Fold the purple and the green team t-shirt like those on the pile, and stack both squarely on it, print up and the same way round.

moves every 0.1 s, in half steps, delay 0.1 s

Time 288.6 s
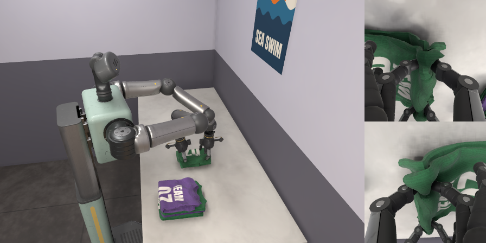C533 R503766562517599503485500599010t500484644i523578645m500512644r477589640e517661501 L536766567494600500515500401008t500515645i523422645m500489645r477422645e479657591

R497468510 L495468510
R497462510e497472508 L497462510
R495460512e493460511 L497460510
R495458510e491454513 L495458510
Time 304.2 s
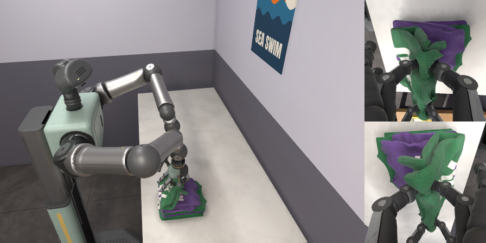C533 R495730472497599517401499486007t500486644i523578645m500511645r477589640e471626397 L489729506500600494599500514007t500514644i523422645m500489645r477422645e461629573

R517516504 L519516505
R517516505 L519514505e504506489
R519514505 L519514503
R519514503 L521514503
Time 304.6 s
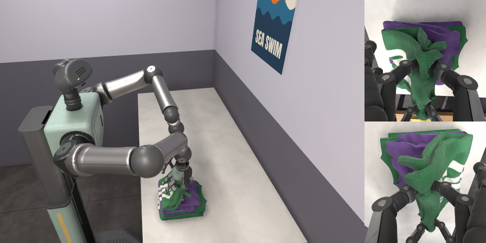C533 R499733473497599517401499486007t500486644i523578645m500511645r477589640e474628400 L494733507500600494599500514007t500514644i523422645m500489645r477422645e462631571

R517516504 L519516505
R517516504 L517516505
R517516505 L517516505
R515516506 L517516504
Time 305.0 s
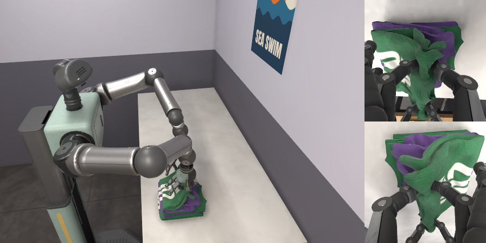C533 R504737474497599517401499486007t500486644i523578645m500511645r477589640e475631402 L498737507500600494599501514007t500514644i523422645m500489645r477422645e463633570

R515516504 L515516504
R512514502 L515516504
R510512502 L512514502
R509510503 L509510503
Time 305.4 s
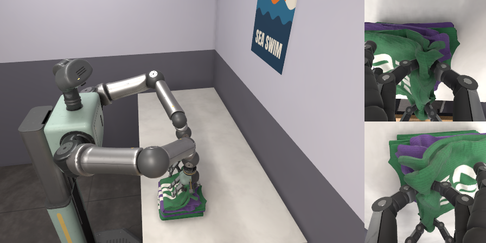C533 R507741474497599517401499486007t500486644i523578645m500511645r477589640e477633404 L502741508500600494599500514007t500514644i523422645m500489645r477422645e464636568

R507510503 L507508503
R505508503 L505508503
R502506502 L502506502
R500502502 L502504502
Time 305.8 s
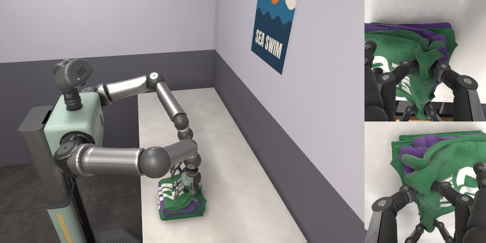C533 R509743475497599517401499486007t500486644i523578645m500511645r477589640e478635406 L504743508500600494599500514007t500514644i523422645m500489645r477422645e465638567

hold
R498498502
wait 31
R496500501 L496500503
R496504503 L496504503
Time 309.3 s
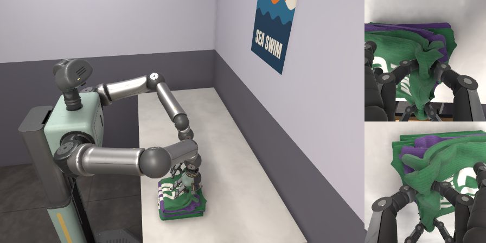C533 R510744475497599517401499486007t500486644i523578645m500511645r477589640e478635406 L505744508500600494599500514007t500514644i523422645m500489645r477422645e465638567

R494506503 L496508503
R492508503 L497510505
R492510503 L495510505
R493510505 L495510505
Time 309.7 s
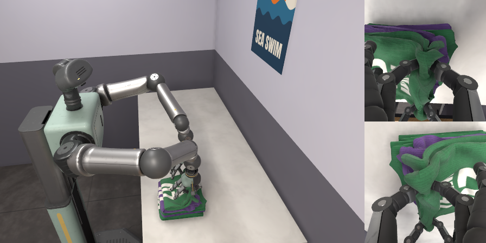C533 R509745475497599517401499486007t500486644i523578645m500511645r477589640e479636406 L504745508501600494599500514007t500514644i523422645m500489645r477422645e465639567

R495508505e504516499 L494508503
R494506503e503520495 L496504503
Re504516499
L498500502
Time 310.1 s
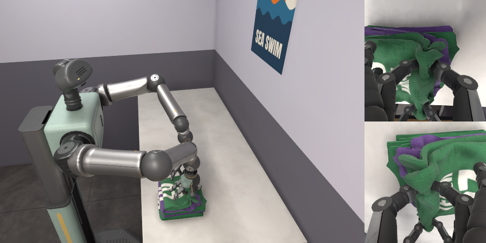C533 R508748476497599517401500486007t500486644i523578645m500511645r477589640e479639406 L504747509500600494599500514007t500514644i523422645m500489645r477422645e466641567

hold
hold
hold
R500498502i500501499m500489496 Lt500492497m500511496r500499500
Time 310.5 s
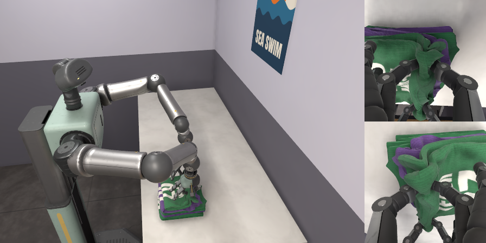C533 R508748476497599517401499486007t500486644i523578645m500511645r477589640e479640406 L504748509500600494599500514007t500514644i523422645m500489645r477422645e466641567

Rt500496500i500508496m500501499r500504497 L500498502t500504500i500493496m500499500r500492497
R500498502t500477502i500517490m500522502 L502498502t500523501i500484491m500478502r500486492
R502498502t500466501i500523485m500535501r500511491 L502498502t500534500i500482489m500465501r500482488
R502498502t500466500m500536501 L500498502t500533500i500483489m500465500r500484489
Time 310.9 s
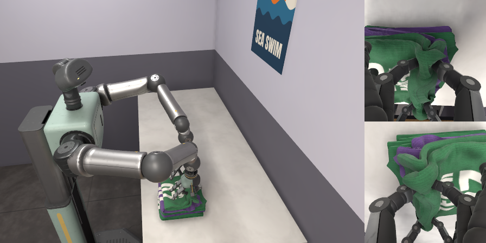C533 R509748476497599517401499486026t500477645i523588640m500520646r477590640e480640406 L505748509501600494599500514025t500523645i523413640m500480647r477413641e466641567

R502498502t500478499m500522499r500510492 L500498502t500522499i500488491m500478499r500487490
Rt500490499i500505496m500509499 L500498502t500511499
R500498502r500505496 L500498502
R502498502 L502498502t500501500m500499500
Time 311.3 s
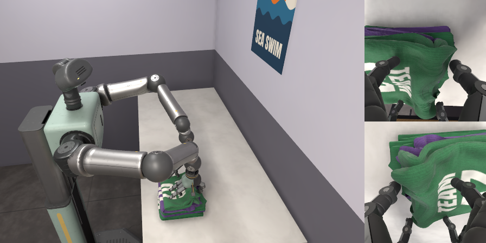C533 R509748476497599517401499486079t500451645i523602629m500548646r477596635e480640406 L505748509500600494599500514078t500549645i523398630m500453646r477399630e466641567

Rr500504497 L502498502
R500498502r500504496 L500498502
R502498502r500504496 L500498502
R502496502 L502498502
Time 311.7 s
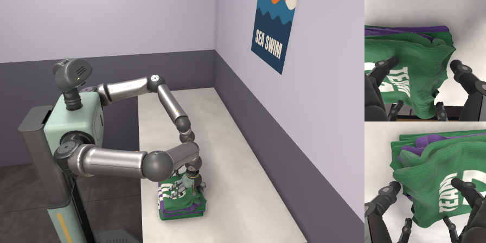C533 R510748476497599517401499486079t500451645i523603629m500548646r477600632e480640407 L506748509500600494599500514079t500549645i523398630m500452647r477398629e466641567

L502498502
R500498502 L500498502
R502498502 L500498502
R502498502 L502498502
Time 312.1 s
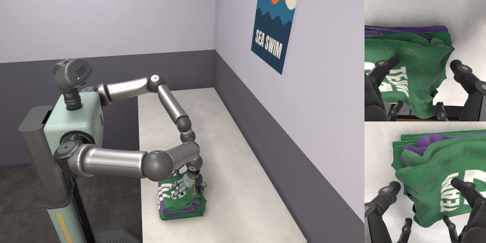C533 R511747476497599517401499486079t500451645i523603629m500548646r477602629e480640407 L507747509500600494599500514079t500549645i523398630m500452647r477398629e466641566

R502498502
R500498502 L500498502
R500498502 L502498502
R500498502 L502498502
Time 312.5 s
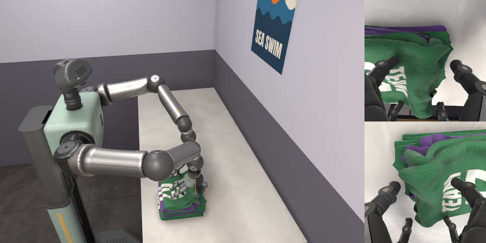C533 R512747476497599517401499486079t500451645i523603629m500548646r477602629e480640407 L508747510500600494599500514079t500549645i523398630m500452647r477398629e466641566

R502498502 L500498502
R502498502 L500498502
L500498502
L500498502
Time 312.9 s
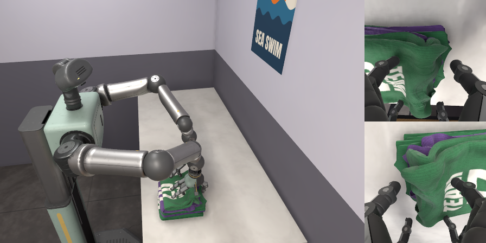C533 R513747476497599517401499486079t500451645i523603629m500548646r477602629e480640408 L509747510500600494599500514079t500549645i523398630m500452647r477398629e466641565

L498498502
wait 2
R500496500 L498496502500500502500
R500492500500500502500 L498492500
R498488500499500504500 L498488500499500504500
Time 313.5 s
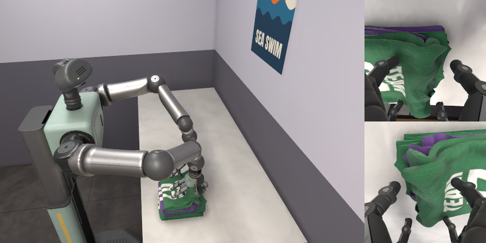C533 R513747476497599517401499486079t500451645i523603629m500548646r477602629e480640408 L509747510500600494599501514079t500549645i523398630m500452647r477398629e466641565

R498484500497498507500 L496486501499500506500
R498482500497498509500 L496484503500500510500
R498480500498498510500 L496482503498500510500
R496478501496498513500 L496480501498500510500
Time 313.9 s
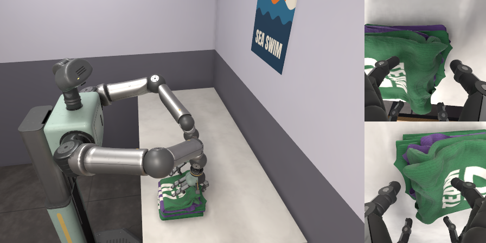C533 R513744476492599515401495485079t500451645i523603629m500548646r477602629e481638410 L509745510495600494599506514079t500549645i523398630m500452647r477398629e466640564

R496478499496498513500 L494480501498500512500
R492480499498496510500 L490482500498500512500
R490482500498498510500 L486484500498500512500
R488482500496498511500 L484486498500500510500
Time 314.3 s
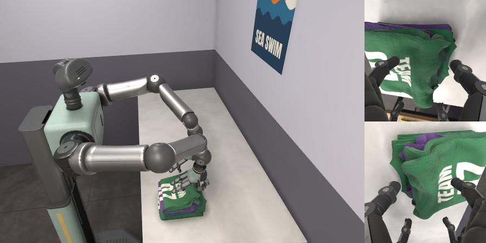C533 R512740476483598513403485483079t500451645i523603629m500548646r477602629e481636413 L508741510486599492598515514079t500549645i523398630m500452647r477398629e466639562

R484482498496498511500 L482488499500500510500
R482486499497498509500 L482490499499500508500
R484492498 L484492500499500506500
R486498498498500502500 L486500500
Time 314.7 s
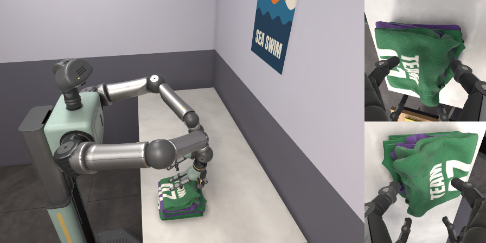C533 R510737475476596510404478483079t500451645i523603629m500548646r477602629e481635416 L505738509479597492597522514079t500549645i523398630m500452647r477398629e466638560

R486504498 L488506500
R486512500500500502500 L488512500
R488516500 L488514500
R490516500 L488516500
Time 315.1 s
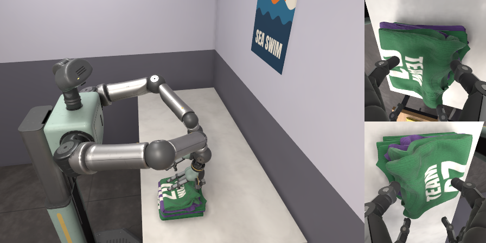C533 R507738475474596510404476483079t500451645i523603629m500548646r477602629e481635415 L502739509477597491596524514079t500549645i523398630m500452647r477398629e466639561

R490516500 L490514500
R488514500 L490512500
R488514500 L488514500
R490514502 L488514500
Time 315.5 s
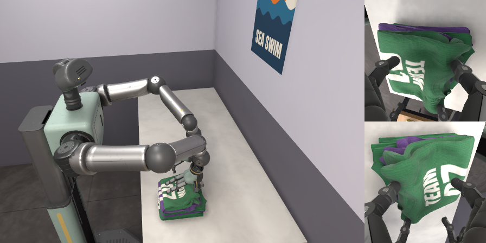C533 R505742474474596510405476483079t500451645i523603629m500548646r477602629e482638414 L501743508477597491596524514079t500549645i523398630m500452647r477398629e467641562

R490514500 L490512502
R492514499 L492512501
R492512499e501502508 L492512501
R494508501e502502510 L492508501e501504494
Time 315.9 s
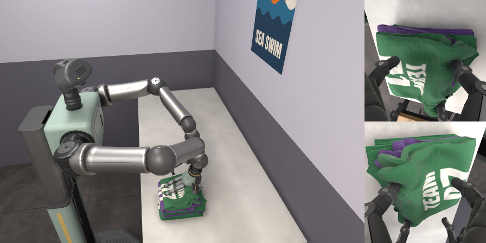C533 R504745474474596510405476482079t500451645i523603629m500548646r477602629e482640413 L499746508477597491596524514079t500549645i523398630m500452647r477398629e467643563

R494506501 L494506501
R496504501 L496504501
R496504501
L496500501
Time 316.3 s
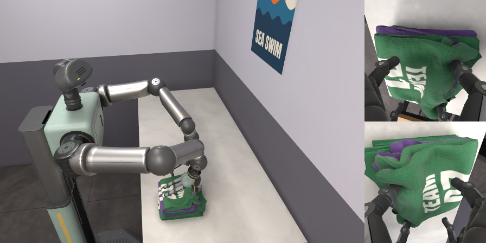C533 R503747474474596510405476482079t500451645i523603629m500548646r477602629e482640414 L498748508477597491596524514079t500549645i523398630m500452647r477398629e467644563

hold
hold
hold
hold
hold
hold
hold
hold
hold
hold
Lt500501500
hold
hold
hold
hold
hold
hold
Lt500499500
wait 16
R498500500 L498500502
hold
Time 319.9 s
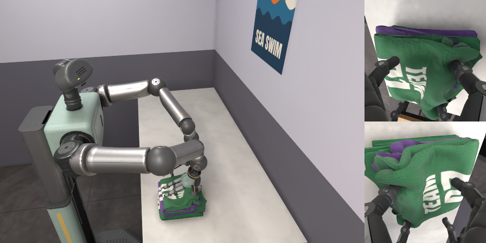C533 R503748474474596510405476482079t500451645i523603629m500548646r477602629e482640414 L498748508477597491596524514080t500549645i523398630m500452647r477398629e467644563

R500502502 L500502502
R502504502 L502504502
R502506502 L502506502
R505506503 L504506501
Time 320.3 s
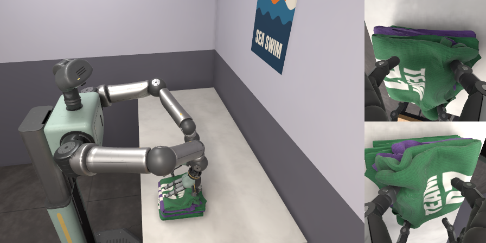C533 R504749474474596510405476482079t500451645i523603629m500548646r477602629e482641414 L499749508477597491596524513080t500549645i523398630m500452647r477398629e467644562

R505506503 L505506503
R507506503 L505504503t500499499
R507504503 L506504501
R507504503 L506504501
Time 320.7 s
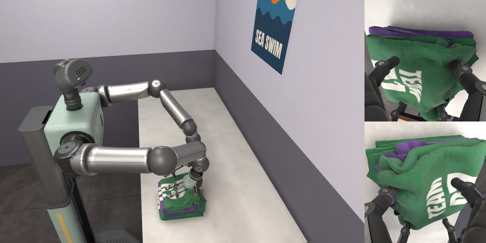C533 R505750474474596510405476483079t500451645i523603629m500548646r477602629e483642416 L500751509477597491596524514079t500549645i523398630m500452647r477398629e467646561

R506504501 L507504503
R508502501 L507504503t500501501
R509502503 L509502503
R507502503 L507502503
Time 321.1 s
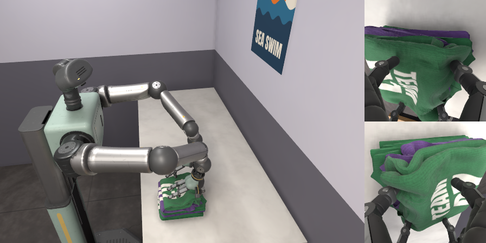C533 R508751475474596510405476482079t500451645i523603629m500548646r477602629e483643417 L503752509477597491596524514079t500549644i523398630m500452647r477398629e467647559

R507502503 L507502503
R509502503 L507502503
R509502503 L509502503
R509502503 L509502503
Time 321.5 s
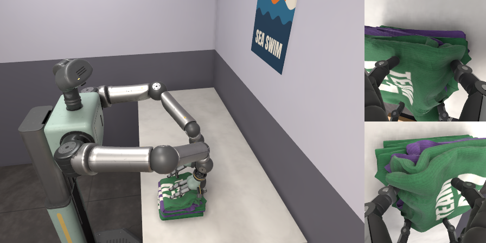C533 R510752475474596510405476482079t500451645i523603629m500548646r477602629e484644419 L505752509477597491596524514079t500549645i523398630m500452647r477398629e468647558

R509502503 L507502503
R507500503 L507502503
R504500501 L504502501
R502500502 L502500502
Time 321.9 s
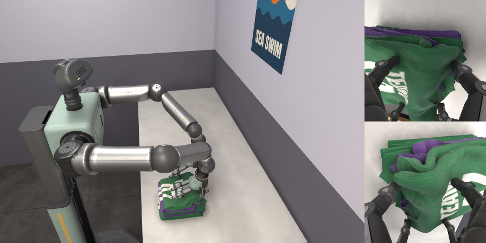C533 R512753476474596510405476482079t500451645i523603629m500548646r477602629e484644421 L507753510477597491596524514079t500549645i523398630m500452647r477398629e468648556

R502500502
hold
hold
R496498501
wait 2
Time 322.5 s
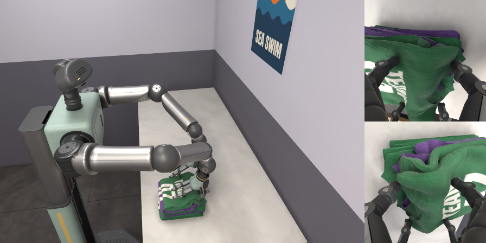C533 R513753476474596510405476482079t500451645i523603629m500548646r477602629e484645422 L508753510477597491596524514079t500549645i523398630m500452647r477398629e468649555

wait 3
R498496500 L498498502
R498494500 L498496502
R498492500 L498492500
R498490502 L498490500
R498488502 L498490502
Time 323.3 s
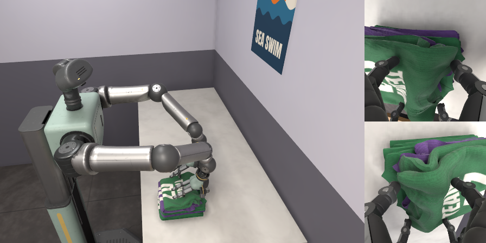C533 R513752475474596510405476482079t500451645i523603629m500548646r477602629e484644421 L508753510477597491596524514079t500549645i523398630m500452647r477398629e468648555

R500488502 L498490502
R500486500 L498488502
R500484500 L498484502
R500482500 L498484502
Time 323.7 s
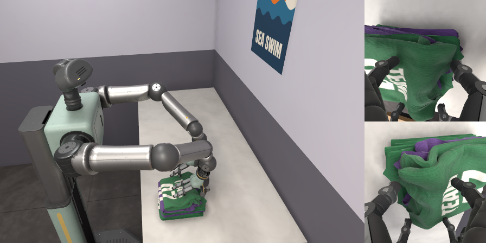C533 R513750476474596510404476482079t500451645i523603629m500548646r477602629e484643421 L508751510477597491596524514079t500549645i523398630m500452647r477398629e468647555

R500482500 L498484502
R500480500500504502500 L498482502498498502500
R500480500503506504500 L498482502497494505500
R500482500503510506500 L499484504495488505500
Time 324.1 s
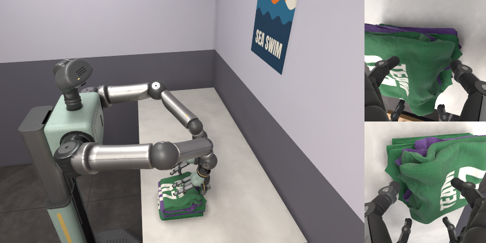C533 R514746475474596511404475484079t500451645i523603629m500548646r477602629e484641421 L508747510477597491596525514079t500549645i523398630m500452647r477398629e468645556

R500482500503514508500 L499482504493486505500
R500480500503516508500 L499482504491484505500
R498480498505516509500 L499484504491482505500
R497480494506518511500 L497484507491482507500
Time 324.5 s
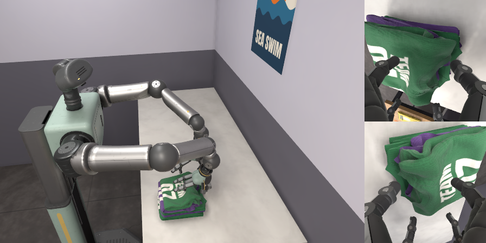C533 R514743475470594516405471492079t500451645i523603629m500548646r477602629e483641419 L509744510474595483593529522079t500549645i523398630m500452647r477398629e467645560

R499480494506518511500 L497482507491482507500
R501480492506520511500 L497480509491478509500
R500480490506522511500 L495480509489478510500
R498480490506522513500 L496480511489478508500
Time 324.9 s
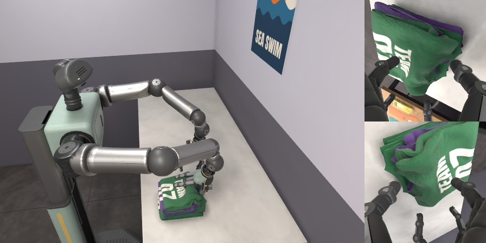C533 R515738474465591524407463504079t500451645i523603629m500548646r477602629e482642414 L509740511472592474587536534079t500549645i523398630m500452647r477398629e467646566

R498482488506522513500 L496482513487476508500
R498484488506524513500 L496484513487476510500
R500486488506524513500 L496486513487476510500
R500488486508524513500 L496486513487474510500
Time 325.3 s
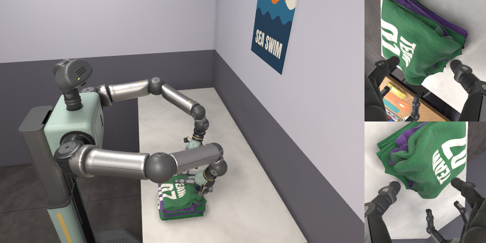C533 R515735472462586535413454518079t500451645i523603629m500548646r477602629e481644408 L509737513472588461577545545079t500549645i523398630m500452647r477398629e465649576

R498492486508524515500 L494490513487474510500
R497496482508526515500 L494494515487474510500
R499498482506526513500 L495496517487474510500
R499500478506526515500 L493498519487474510500
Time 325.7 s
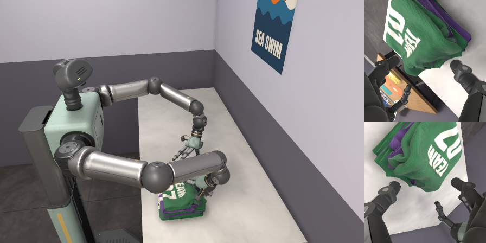C533 R516733469461579547423444530079t500451645i523603629m500548646r477602629e479648401 L508735515474581448564555554079t500549645i523398630m500452647r477398629e461654587

R497498478508526515500 L491498520485474510500
R496498476508526513500 L491500524486474512500
R496498476508524513500 L491498524487474510500
R497498480508524515500 L491498520487474510500
